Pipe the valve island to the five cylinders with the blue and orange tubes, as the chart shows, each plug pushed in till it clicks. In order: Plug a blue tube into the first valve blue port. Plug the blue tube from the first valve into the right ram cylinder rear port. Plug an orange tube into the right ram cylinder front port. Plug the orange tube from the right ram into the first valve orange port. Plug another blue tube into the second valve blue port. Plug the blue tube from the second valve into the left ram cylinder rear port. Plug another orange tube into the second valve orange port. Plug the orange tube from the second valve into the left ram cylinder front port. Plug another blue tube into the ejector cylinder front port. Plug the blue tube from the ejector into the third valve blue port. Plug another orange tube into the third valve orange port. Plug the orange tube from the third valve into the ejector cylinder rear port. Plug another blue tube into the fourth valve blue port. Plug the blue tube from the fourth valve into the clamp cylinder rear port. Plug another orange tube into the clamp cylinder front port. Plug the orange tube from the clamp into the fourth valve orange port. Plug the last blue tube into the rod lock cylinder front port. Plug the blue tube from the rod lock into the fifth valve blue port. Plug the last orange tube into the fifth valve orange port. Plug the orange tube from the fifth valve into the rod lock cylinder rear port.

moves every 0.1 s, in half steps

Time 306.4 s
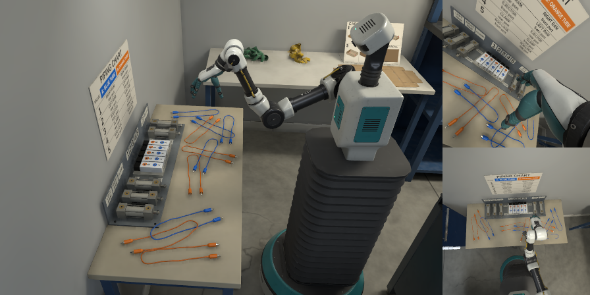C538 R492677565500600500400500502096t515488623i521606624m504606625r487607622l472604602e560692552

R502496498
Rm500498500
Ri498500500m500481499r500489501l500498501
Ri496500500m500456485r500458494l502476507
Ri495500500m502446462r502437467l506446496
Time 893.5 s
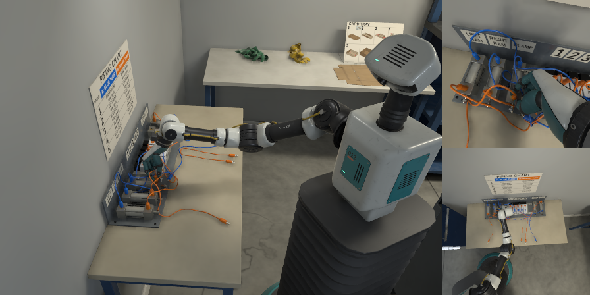C538 R442733497520585451408534521000t506540622i523554624m507545562r490543556l478542551e536691507

R504494498
hold
hold
R504498500
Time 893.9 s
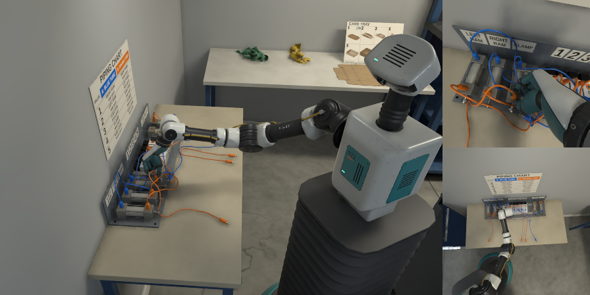C538 R442733496520585451408534521000t505541622i523554624m507545562r490543556l478542551e536691507

R504500500500500498500
R504504500
R504508498
R504512500
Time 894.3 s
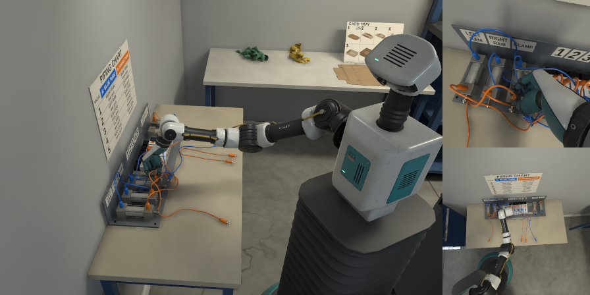C538 R442733496521585451408534521000t505540622i523554624m507545562r490543556l478542551e535691507

R504512500500500500500
R504512500
hold
hold
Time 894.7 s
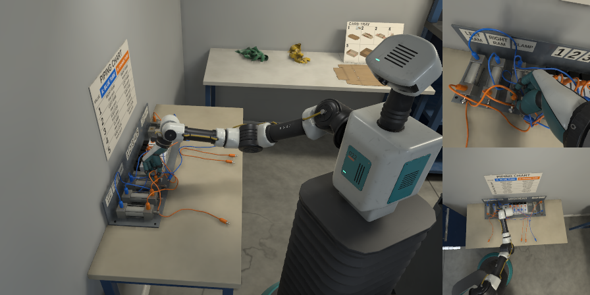C538 R442734497520585451408534521000t505540622i523554624m507545562r490543556l478542551e535691506

R504514498
R504518498
R506522497
R506522497
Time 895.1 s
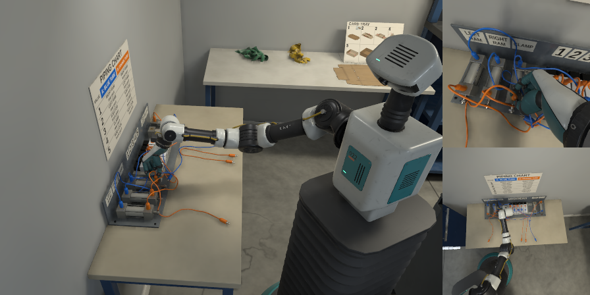C538 R442734497520585451408533521000t505540622i523553624m507545562r490543556l478542551e535691506

R506522499
hold
hold
hold
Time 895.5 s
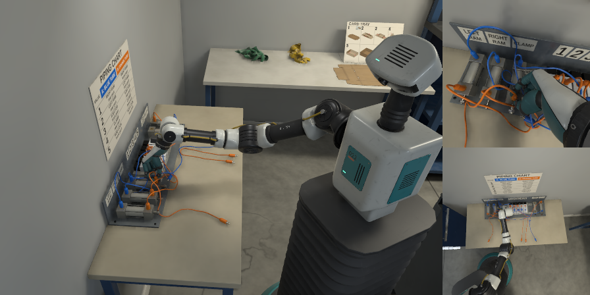C538 R442735496520585451408534521000t505540622i523553623m507545562r490543556l478542551e535691506

R506502499
R504494498500500500500t512519493i497484492r499500500
R504492500t511512496i496488495m500499503r499499502l500499501
Rt511499501i496500500m499499506r500499503l501498505
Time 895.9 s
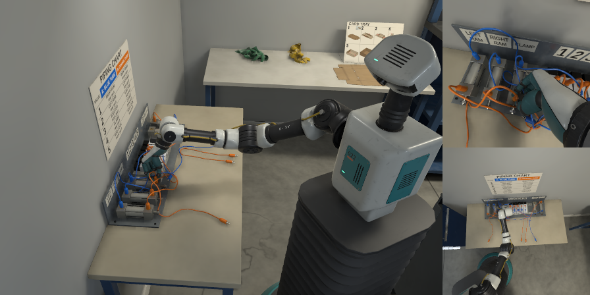C538 R441735496520585451408534520000t502539621i518554624m507544564r490542557l478541552e535691506

Rt510491503i498510502m499499510r500498508
Rt511491503i498511502m500500509r500499505l501499507
Rt511493501i498509500m500500502l500499506
Rt506496500i497507500m500500502r500500502l500499504
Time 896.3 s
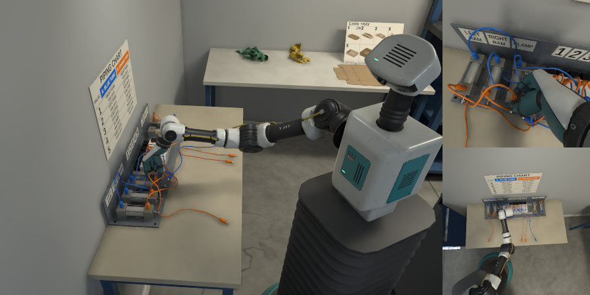C538 R442734497520585451408534521010t516529624i516563625m506544572r490541563l479539560e536691507

Rt502499500i497506500r500500502l500500501
Rt498501500r500500502
Ri498505501r500500502
hold
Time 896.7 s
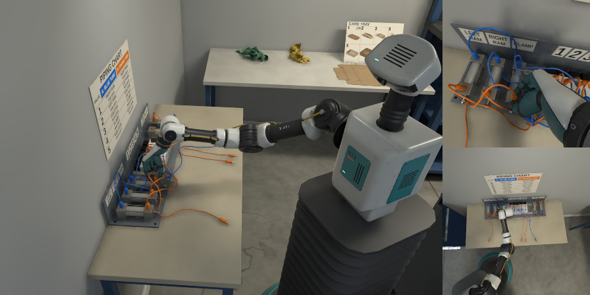C538 R442734497520585451408534521010t515529624i515564624m506543574r490540566l478539560e536691507

hold
Ri498506501
R500492502t500498500i498508501
R497478508i498509501
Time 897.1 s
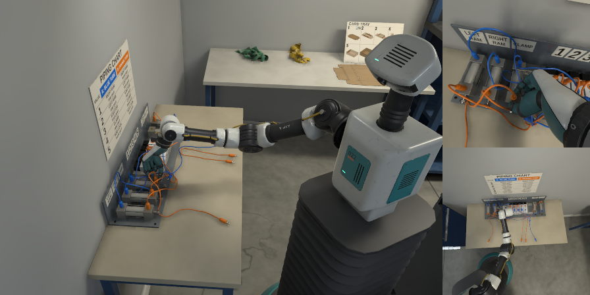C538 R442734497520585451408534521012t515528624i515568625m506543574r490540566l478539560e536691507

R492448519502498502500t500498500i498508501
R489412531506494503500i500500501
R503398526515480512500i501495500
R527410503527462523500
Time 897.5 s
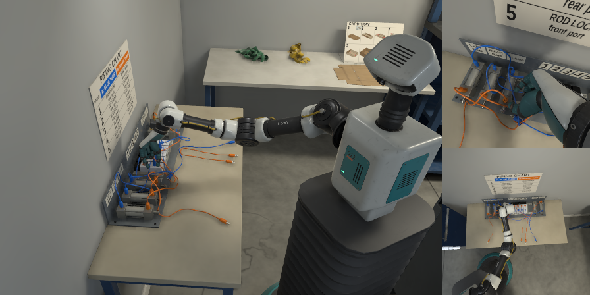C538 R440719502519589459405527515014t515527624i515569626m506543574r490540566l478539560e533685510

R555442470535448528500
R576474439535438528500
R591504417531434525500
R602530406524434519500
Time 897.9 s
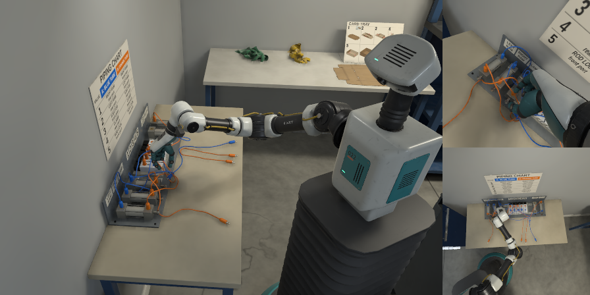C538 R455715491512599489403509478014t515527624i515568626m506543574r490540566l478539560e546688522

R608544406520438516500
R615550409513442513500
R617550413509446509500
R620544418503448506500
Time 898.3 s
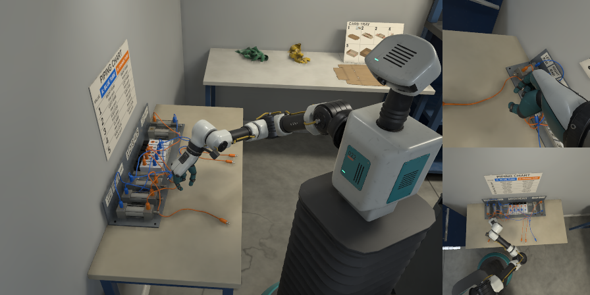C538 R477725475505600502418505443014t515527624i515568626m506543574r490540566l478539560e559692530

R624538422501450506500
R629528427498452504500
R623524432496458502500
R606526444494464503500
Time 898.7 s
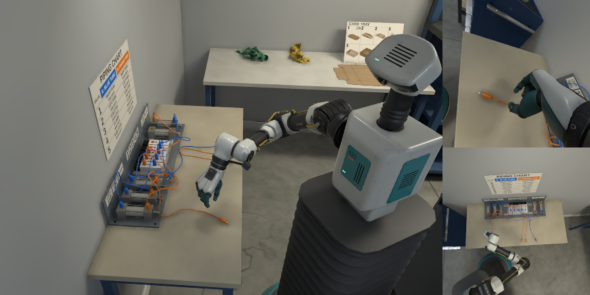C538 R502731461501600502439502420014t515527624i515568626m506543574r490540566l478539560e570693535

R578532457494474501500
R544534475496484500500
R519528486
R505516493500498498500
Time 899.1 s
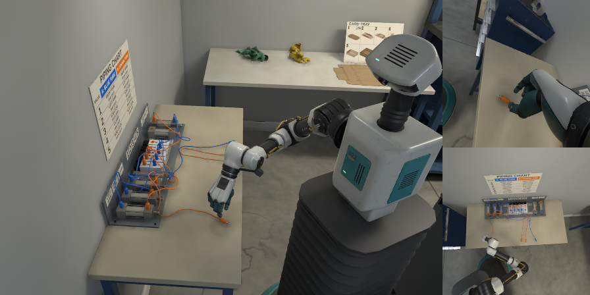C538 R510737457500600500448500415014t515527624i515568626m506543574r490540566l478539560e579700531

hold
R500498498
hold
hold
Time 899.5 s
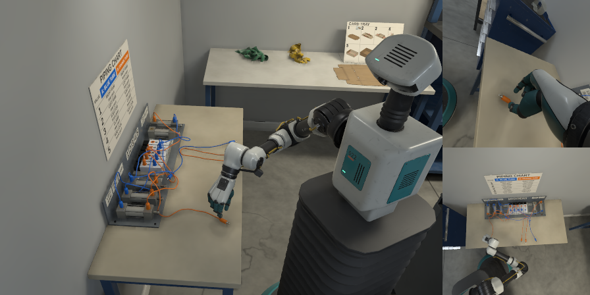C538 R510737457500600500448500415014t515527624i515568626m506543574r490540566l478539560e580701531

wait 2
R498498496
R497500494
R497500494
hold
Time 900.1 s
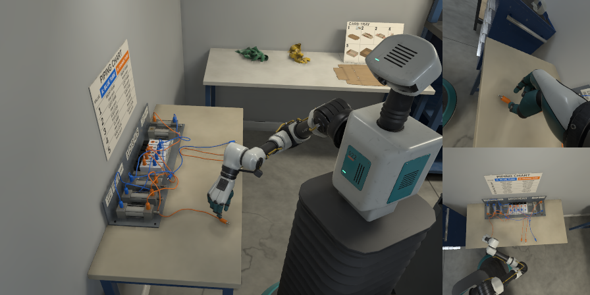C538 R510738457501600500448500415014t515527624i515568626m506543574r490540566l478539560e580702530

hold
hold
R500510496
R500522496
R500530496
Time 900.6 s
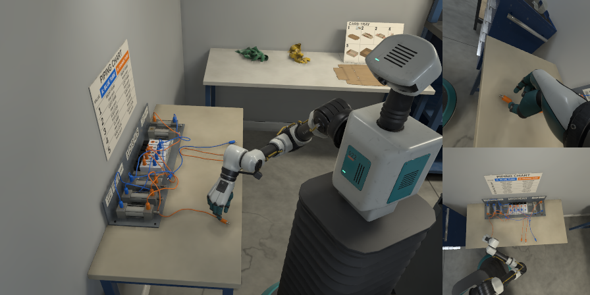C538 R509740456501600500448500415014t515527624i515568626m506543574r490540566l478539560e581704527

R500532496500500502500
R500532496
R500528496
R500520498
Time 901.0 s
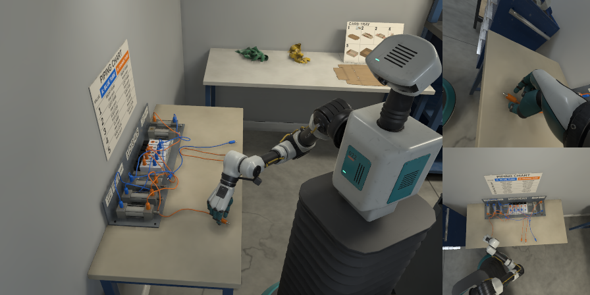C538 R509747456500600500448500415014t515527624i515568626m506543574r490540566l478539560e585710522

R500514498
hold
R502504498
Rt500504500i500494500
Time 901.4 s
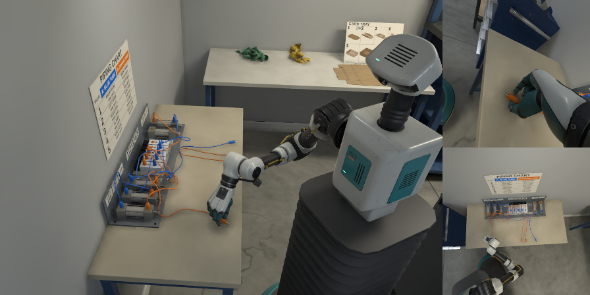C538 R509748456499600499448499415013t515527624i515567626m506543574r490540566l478539560e586710521

hold
Ri501493500
Rt500504500i501492499
Ri501491499
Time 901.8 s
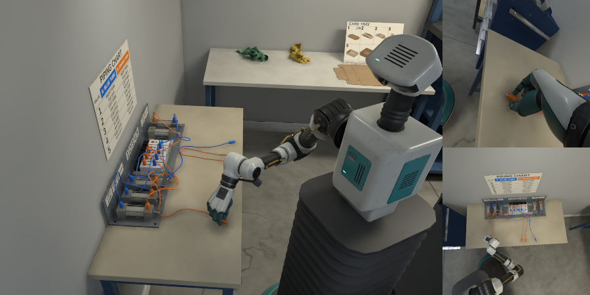C538 R509748456499600499448499415005t515532624i515561626m506543574r490540566l478539560e586711521

R502504502t500504500i501492499
Rt500501500
Rt501507498i502490497m500500499r500500499l500500499
Rt502516494i503482492m500500497r500500497l501500497
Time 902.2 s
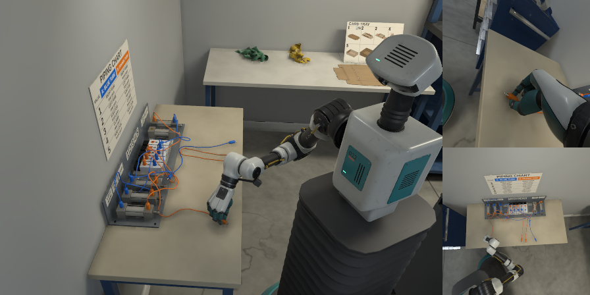C538 R509748456499600499448499415002t515534624i516558626m506543574r490540566l478539559e586710521

Rt503523491i505476489
Rm500500497r500500497l501501497
Rt502523491m500500497r500500497l501500497
Rm500500497r500500497l501500498
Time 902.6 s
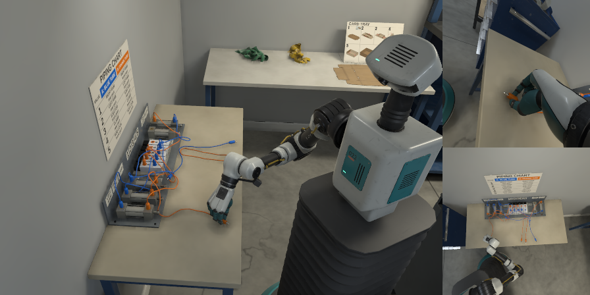C538 R509748456499600499448499415001t515535624i516557625m506544570r490540561l479539555e586710521

Rm500500497r500500497l500500498
hold
Rt503522491m500500497r500501497l500500498
R498502504
R493498513m500500497r500501498l500501498
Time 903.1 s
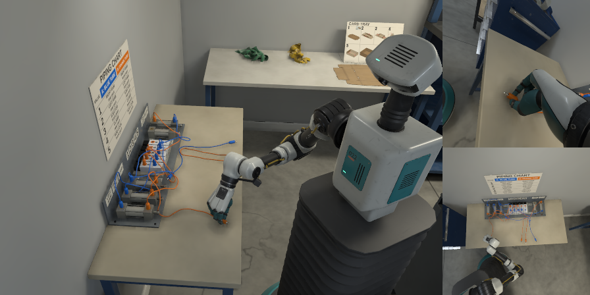C538 R509748457499600499448499415001t515535624i516557625m506544566r490541558l479539553e586710521

R487496528502492500500
R479496545502478500500
R476496557500466500500m500501498r499501499l500501499
R474496559500456498500
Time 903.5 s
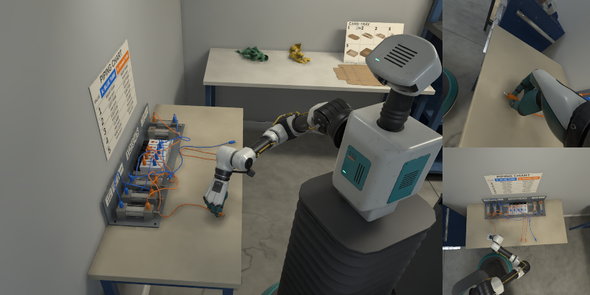C538 R505748466500600500463500407001t515535624i516557625m507545563r490542556l478541551e577695535

R478496555500452498500
R479494549500448500500
R483494544500448500500
R487494542500446500500
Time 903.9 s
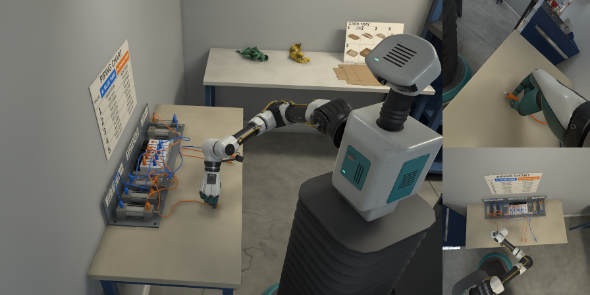C538 R501747476500600500497500400002t515535624i516557625m507545563r490542556l478541551e567683540

R489496544500446500500
R491496543500446500500
R493498545500446500500
R495498545500446500500
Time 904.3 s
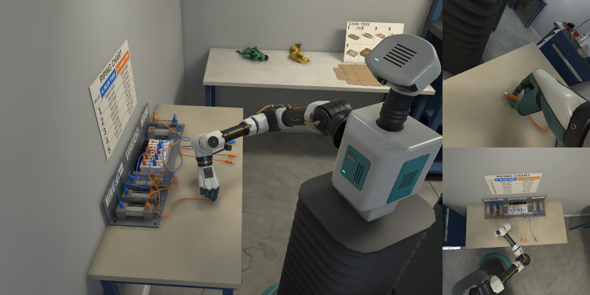C538 R499747486499600500533500406001t515535624i516557625m507545563r490542556l478541551e562686536

R497498549502448500500
R498496555502446500500
R499498561502450500500
R499498566502458498500
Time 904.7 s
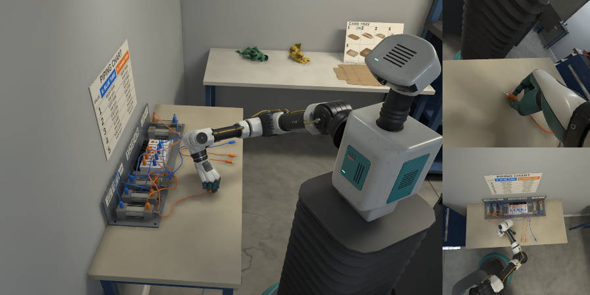C538 R498747497499600499564500423001t515535624i516557625m507545563r490542556l478541551e557690530

R500500568502468500500
R499498566502482500500
R502498556502492500500
R502498540
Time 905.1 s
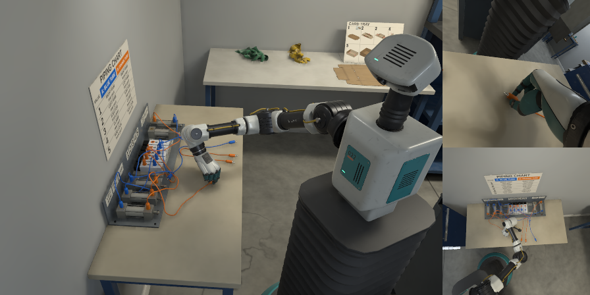C538 R498747509500600499572500431001t515535624i516557625m507545563r490542556l478541551e555688531

R503498524t502512496i502488496
Rt501500500i500499500
Rt500498500i500502500
R502498498t500496500i500504500
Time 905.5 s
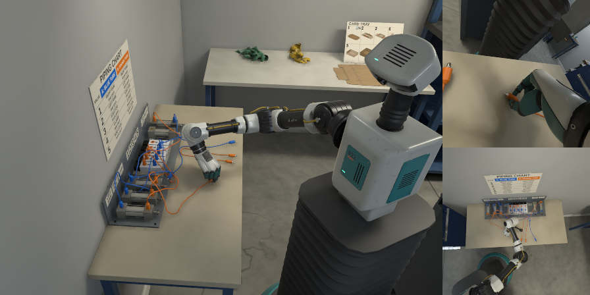C538 R498748512500600500572500431005t515532624i516559626m507545563r490542556l478541551e555687531

Rt500493500i499508499m500500502r500499502l500499501
Rt500493500i499508499m500497504r501497503l501497503
Rt500497500i499505500m500500505r500499506l501498505
Rm500500504r500500504
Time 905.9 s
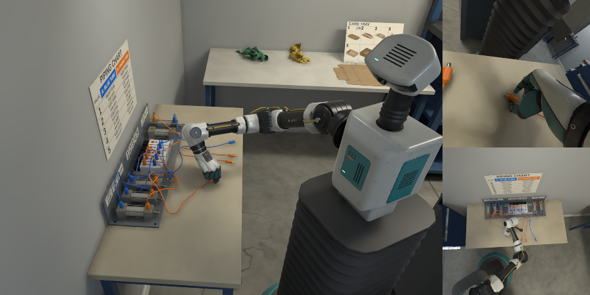C538 R498748512500600500572500431015t515526624i515568625m507544567r490540561l479539555e555687531

Rm500502505r500499503
Ri500499500m500500506r500500502l500500502
Rr500500502
Rr500500502l500500502
Rr500500502l501500502
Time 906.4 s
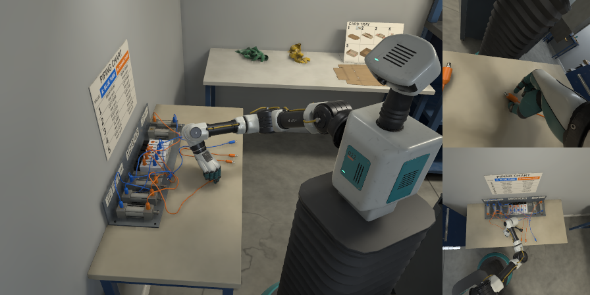C538 R498748512500600500572500431014t515527624i515567625m507544573r490540564l478539558e555687531

Rr500500502
hold
R502496500
hold
R504496500
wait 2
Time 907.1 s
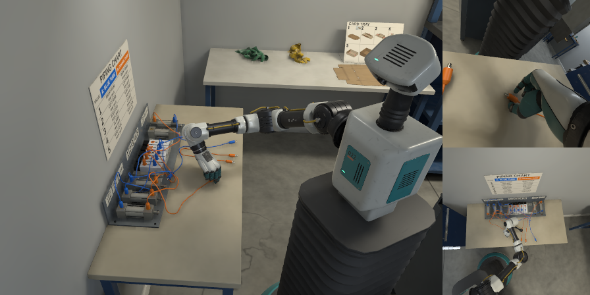C538 R498748512500600500572500431014t515527624i515567625m507544573r490540566l479539559e555686532

hold
R500480500502502500500
R498464504506506499500
R496458515524518499500
